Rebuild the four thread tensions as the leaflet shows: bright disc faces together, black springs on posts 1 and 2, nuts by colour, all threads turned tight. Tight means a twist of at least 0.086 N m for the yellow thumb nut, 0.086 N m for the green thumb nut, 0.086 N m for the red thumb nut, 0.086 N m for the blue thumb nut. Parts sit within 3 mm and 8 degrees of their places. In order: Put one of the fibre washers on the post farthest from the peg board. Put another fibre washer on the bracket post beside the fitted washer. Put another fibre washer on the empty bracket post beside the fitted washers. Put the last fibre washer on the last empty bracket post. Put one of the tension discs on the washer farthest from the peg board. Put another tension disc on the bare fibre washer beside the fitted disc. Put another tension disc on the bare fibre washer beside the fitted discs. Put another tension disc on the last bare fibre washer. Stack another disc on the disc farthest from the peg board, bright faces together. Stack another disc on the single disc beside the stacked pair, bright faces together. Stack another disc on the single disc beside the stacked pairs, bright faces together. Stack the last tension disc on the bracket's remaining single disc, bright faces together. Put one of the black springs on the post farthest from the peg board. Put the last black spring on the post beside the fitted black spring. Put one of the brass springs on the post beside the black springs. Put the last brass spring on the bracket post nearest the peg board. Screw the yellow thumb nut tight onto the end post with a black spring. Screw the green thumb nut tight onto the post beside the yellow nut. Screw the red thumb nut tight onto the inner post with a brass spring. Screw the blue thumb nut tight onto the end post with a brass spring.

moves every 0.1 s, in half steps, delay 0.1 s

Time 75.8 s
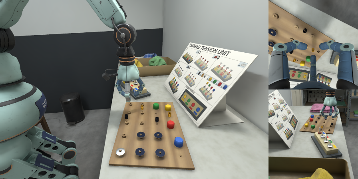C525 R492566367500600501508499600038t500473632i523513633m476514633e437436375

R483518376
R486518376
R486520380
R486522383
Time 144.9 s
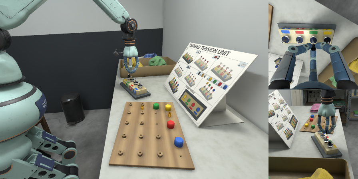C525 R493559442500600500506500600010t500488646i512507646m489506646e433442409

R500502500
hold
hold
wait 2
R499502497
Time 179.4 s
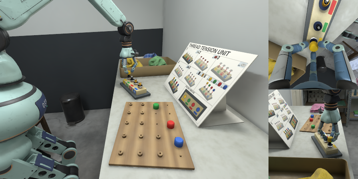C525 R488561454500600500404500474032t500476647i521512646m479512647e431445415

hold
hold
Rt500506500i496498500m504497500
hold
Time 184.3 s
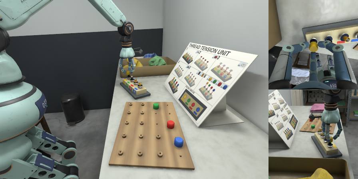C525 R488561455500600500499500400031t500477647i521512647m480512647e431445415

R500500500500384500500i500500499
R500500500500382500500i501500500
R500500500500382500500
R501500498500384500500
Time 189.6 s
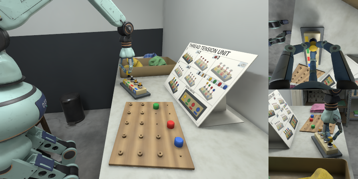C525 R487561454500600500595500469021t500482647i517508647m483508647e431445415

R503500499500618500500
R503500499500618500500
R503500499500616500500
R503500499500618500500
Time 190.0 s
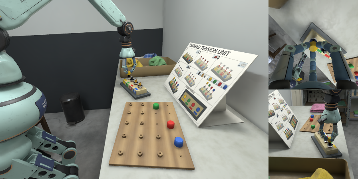C525 R487561454500600500546500411021t500482647i516508647m483508647e431445415

R503500499498616499500
R501500498499616502500
R501500498500608500500i483493491m519493491
R500500500500568500500
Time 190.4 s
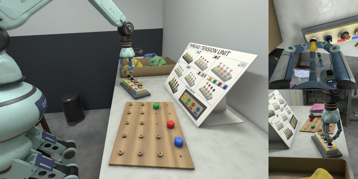C525 R488561454500600500460500408021t500482646i516509647m482508647e431445415

R500500500500522500500
Rt500511494i485493492m516493492
Rt500509496i487494494m514495494
Rt500506497i490496496m511496496
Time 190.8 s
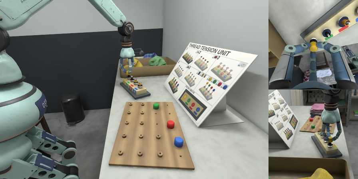C525 R488561454500600500434500425023t500482646i517509647m482510648e431445415

Rt500502499i496499499m504499499
Rt500499500i501500500m499500500
Rt500497500i503501500m498501500
R500500500500492500500t500496500i504502500m496502500
R500500500500450500500
R500500500500408500500t500498500i503502500m498502500
R500502500500390500500t500499500i501501499m500501499
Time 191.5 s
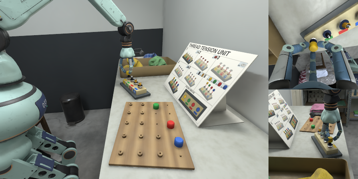C525 R488561454500600500448500415030t500478646i520511647m478511648e431445415

R500502500500384500500t500499500
R500500500500382500500m501500499
R500500500500382500500t500499500
R500500500500384500500
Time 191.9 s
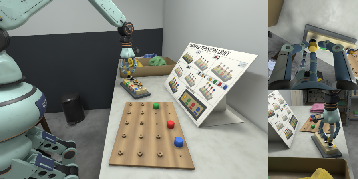C525 R488561454500600499531499405032t500477646i521512646m478512647e431445415

R500500500502382501500
R500500500502382501500
R500500500500382500500
R500500500500384500500
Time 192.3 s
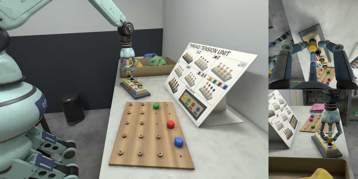C525 R488562454500600500594500465032t500476646i521512646m479512646e431445415

R500500500500384500500
R500500500500382500500
R500500500500382500500
R500500500500384500500
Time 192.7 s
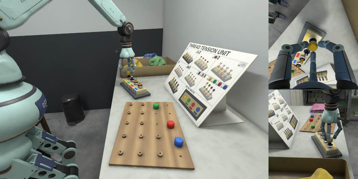C525 R488562454500600500580500560032t500476646i521512646m479512646e431445415

R500500500500384500500
R500500500500384500500
R500500500500382500500
R500500500500382500500
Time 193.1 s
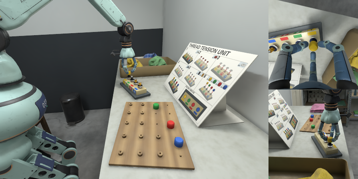C525 R488562454500600500516500599032t500476646i521512646m479512646e431445415

R500502500500384500500
R500502500500384500500
R500500500500384500500
R500500500500384500500
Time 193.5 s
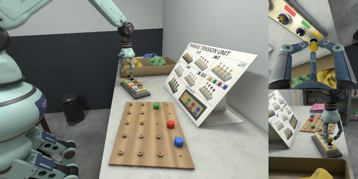C525 R488562454500600500432500573032t500476646i521512646m479512646e431445415

R500500500500382500500
R500500500500382500500
R500500500500390500500
R500500500500434500500
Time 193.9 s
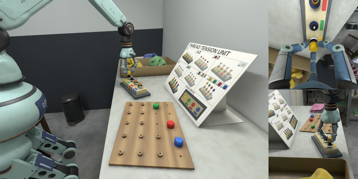C525 R488562454499600500400499493032t500476646i521512646m479512646e431445415

R500500500500478500500
hold
R500500500500500500500
hold
Rt500505500i496498500m504498500
hold
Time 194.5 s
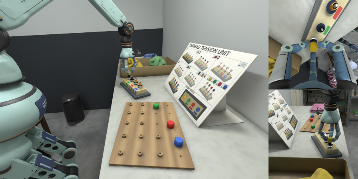C525 R488562454499600500407499464032t500476646i521512646m479512646e431445415

Rt500505500i496498500m504498500
Rt500505500i496498500m501500500
R500500500500502500500t500501500i499500500
Rt500504498i494497497m507496497
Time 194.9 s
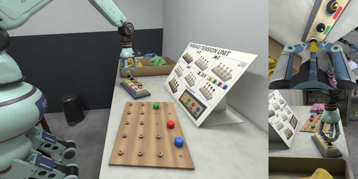C525 R488562454500600500407499464025t500481647i518510647m481511647e431445415

R500500500500508500500t500508496i489494494m513493494
R500500500500548500500t500509496i488493494m513493494
R500500500500592500500
R500500500500612500500i488494494m512492494
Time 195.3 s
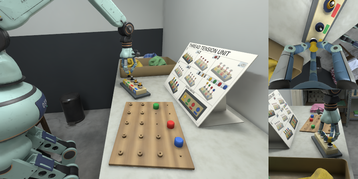C525 R488562454499600500402499480022t500482646i517509646m483510646e431445415

R500500500500616500500t500510495i486494493m513491493
R502500501500616500500t500511495i484493492m514490492
R502500501500618500500t500512494i483493491m515490491
R502500501500618500500
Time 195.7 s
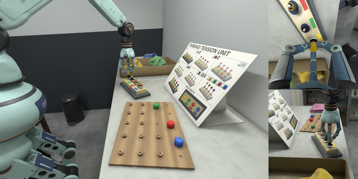C525 R488562454499600500421499561022t500483646i517509646m483510646e431445415

R502500501500616500500m514490492
R502500501500618500500
R503500502500618500500
R503500502500616500500
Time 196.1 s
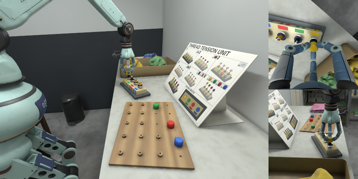C525 R487562454500600501499499600021t500482646i517509646m484510646e431445415

R503500502500618500500
R503500502500618500500
R503500502500616500500
R504500500500616500500
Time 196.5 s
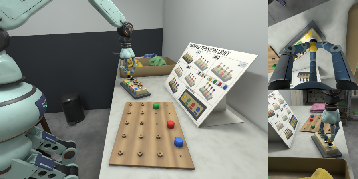C525 R487562454500600500577500564021t500482646i517508646m483509646e431445415

R504500500500618500500
R503500499498618499500i484495492
R503500499498618499500
R503500499500616500500
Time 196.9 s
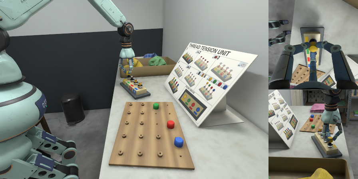C525 R487562454500600500598500480021t500482646i516508646m483509646e431445415

R503500499501616498500
R503500499501618498500
R503500499500616500500
R501500498500616500500i486493493
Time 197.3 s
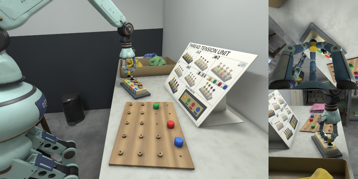C525 R487562454500600500546500411021t500482646i516509645m482509646e431445415

R501500498498616499500
R501500498498616499500
R500500500500610500500
R500500500500568500500
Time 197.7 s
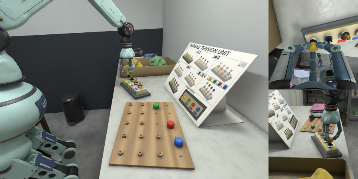C525 R488562454500600500460500408021t500482646i516509646m482509646e431445415

R500500500500524500500
Rt500510495i488494494m513493493
Rt500508496i490496496m511494495
Rt500506498i493497497m508496497
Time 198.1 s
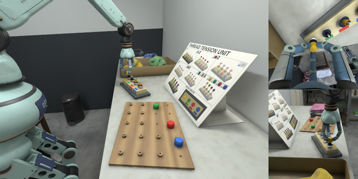C525 R488562454500600500434500425022t500482646i516509646m482509646e431445415

R500500500500498500500t500502499i497499499m503498499
Rt500499500i501500500m499500500
Rt500497500i502501500m498501500
R500500500500490500500i502501500m498501500
R500500500500450500500
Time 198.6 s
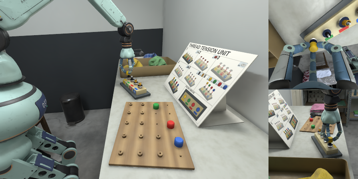C525 R488562454500600500435500424025t500480646i518510646m481510647e431445415

R500500500500408500500
R500500500500388500500t500498500i501501500m500501500
R500500500500384500500i502501500m500501500
R500500500500382500500t500498500
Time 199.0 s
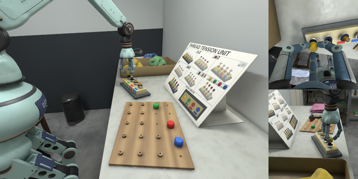C525 R488562454500600500488500401028t500478646i519511646m480511647e431445415

R500500500500382500500
R500500500500382500500
R500498500500384500500
R500498500500384500500
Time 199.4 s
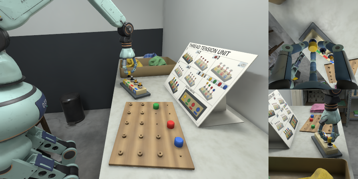C525 R488562454500600500570499429031t500476646i521512646m480511647e431445415

R500500500502382501500
R500500500502382501500
R500500500500384500500
R500500500500382500500
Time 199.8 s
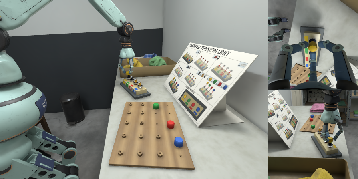C525 R488562454500600501598500521031t500476646i521512646m480511647e431445415

R500500500500384500500
R501500498500384500500
R500500500500384500500
R500500500500382500500
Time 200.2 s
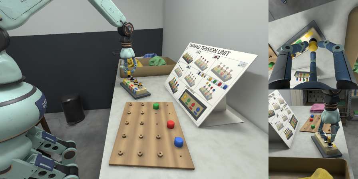C525 R488562454500600501556500583031t500476646i521512646m480511647e431445415

R500500500500382500500
R500500500500384500500
R502500501500384500500
R502500501500384500500
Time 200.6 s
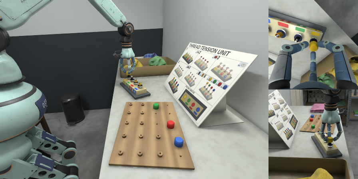C525 R488562454500600500469499595031t500476646i521512646m480511647e431445415

R500500500501384498500
R498500499501384498500
R500498500500384500500
R500500500500384500500
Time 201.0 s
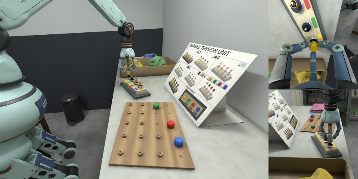C525 R488562454500600500407500536031t500476646i521512646m480511647e431445415

R500500500500390500500
R500500500500432500500
hold
hold
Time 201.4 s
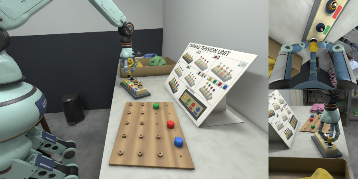C525 R488562454500600500407500464031t500476646i521512646m480511647e431445415

hold
Rt500504500i496498500m504498500
hold
Rt500504500m504498500
Rt500504500m500500499
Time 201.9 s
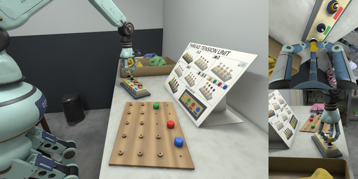C525 R488562454500600500407500463026t500479646i518510646m481511647e431445415

Rt500504500i500501500m500500499
R500500500500510500500t500500499i498499500m503499499
R500500500500548500500t500504498i492496497m510495497
R500500500500588500500t500509496i486492493m516491493
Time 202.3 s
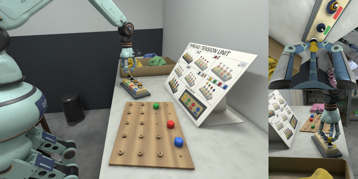C525 R488562454500600500406500466025t500482647i518511647m481511647e431445415

R500500500500608500500t500512495i483491491m517489491
R500500500500612500500
R500500500500612500500i483492491
R500498500500612500500
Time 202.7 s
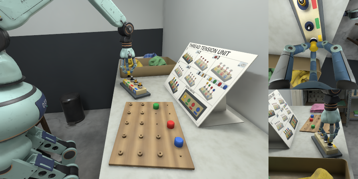C525 R488562454500600500408500540021t500482646i518509646m484510646e431445415

R502498501500614500500
R502500501500612500500
R502498501500614500500
R502498501500614500500
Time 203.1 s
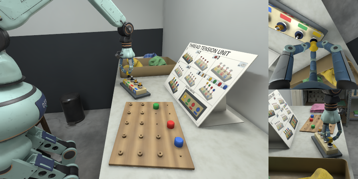C525 R488562454500600500470500595021t500482646i518509646m484509646e431445415

R502498501500614500500
R502498501500614500500
R502498501500612500500t500512494i482494491m514491492
R502498501500612500500
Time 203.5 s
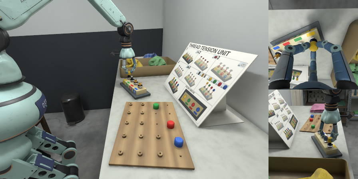C525 R487562454500600500554500584021t500482646i518508646m485509646e431445415

R503498502500614500500
R503498502500612500500
R503498502501614498500
R503498502501616498500i481497491m512489492
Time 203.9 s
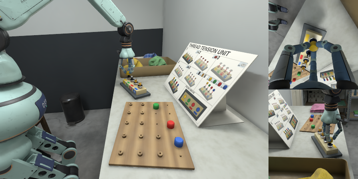C525 R487562454500600499599500515021t500481646i518507646m485510646e431445415

R503498502501614498500
R503498502500614500500
R504498500500614500500i480499491m511486492
R504498500500612500500i479501492m510484492
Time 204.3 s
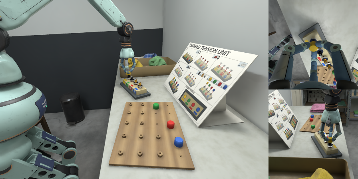C525 R487562454500600500576500435021t500482646i519505646m486512646e431445415

R503498499501592498500t501512494i480505493m509480492
R501498498498568499500t501513494i482507494m507477491
R498498499500538500500t501513494i483509495
R496498500500512500500
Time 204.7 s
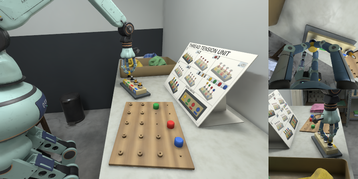C525 R488562454500600500518500402020t500482646i514503644m488516646e432445415

hold
hold
Rt501510495i490502496m508483493
Rt500504498i496502499m503495498
Rt500499500i501501500m499500500
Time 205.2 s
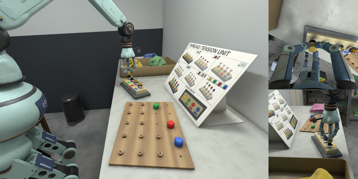C525 R488562454500600500513500401020t500481646i515503644m488516646e431445415

Rt500497500i502502500m496501500
R498486499t500495500i503503500m494501500
R499470497500496500500t500492500i506508501m491501500
R504460486502476501500t500495501i506509502m492498501
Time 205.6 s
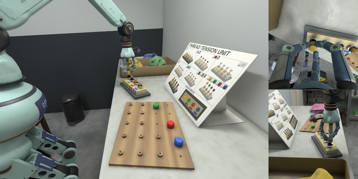C525 R488560454500600500513500401028t500477646i518505644m484518646e430443414

R511460471501452503500m494496501
R526472440500424500500
R539490411500402500500
R546506392500394500500m499499500
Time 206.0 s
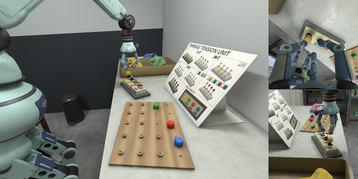C525 R492553445500600500554500416038t500473647i523513646m477515647e431439407

R550516383500388500500
R551522381500388500500
R550526383498390499500
R550530383498390499500
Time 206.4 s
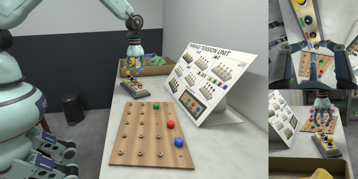C525 R503556419500600500599500484038t500473647i523513646m476514647e438441396

R550534383498390499500
R550536383498390499500
R550540387500388500500
R544542400500390500500
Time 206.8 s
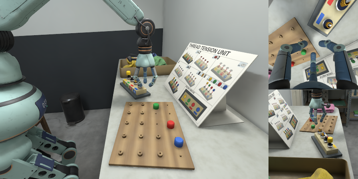C525 R513563396500600500584500554038t500473647i523513646m476514647e444447387

R536542416499394497500
R523536444499412497500
R512528474498438499500
R505518492498466499500
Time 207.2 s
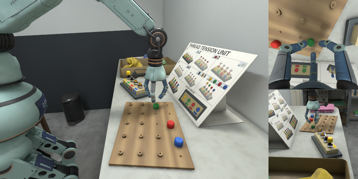C525 R520572378500600501523500597038t500473647i523513646m476514647e451457378

hold
R499502502501498498500
hold
hold
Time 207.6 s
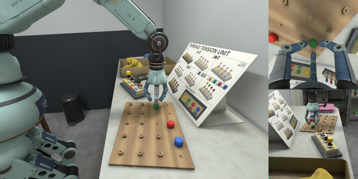C525 R521574377500600500508500600038t500473647i523513646m476514647e451458378

R500500500
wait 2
R502508501
R502516501
R502522501
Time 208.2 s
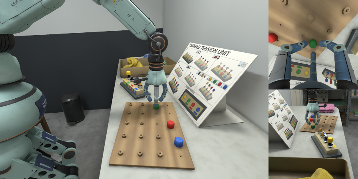C525 R521575377500600500508500600038t500473647i523513646m476514647e452459378

R500522500
R500518500
R500510500
hold
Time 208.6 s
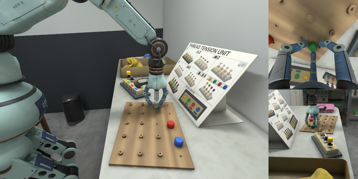C525 R521580377500600500508500600038t500473647i523513646m476514647e453462378

hold
hold
Rt500506500i496498501m505497500
hold
Rt500506500i495498500m505497500
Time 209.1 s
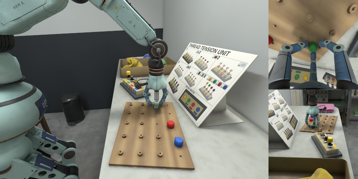C525 R521580377500600500508500600034t500476647i522512647m478513647e453462378

Rt500506499i494497499m505497499
Rt500506500i494497500m505497500
Rt500501500i495497500m501499500
Rt500503498i497498498m504497498
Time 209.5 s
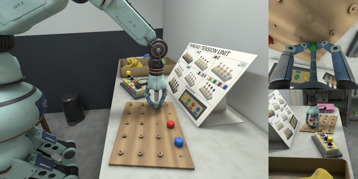C525 R521580377500600500508500600024t500481648i517510647m482511648e453462378

Rt500508495i491495494m510493494
Rt500511495i489494494m513492493
hold
R500494500
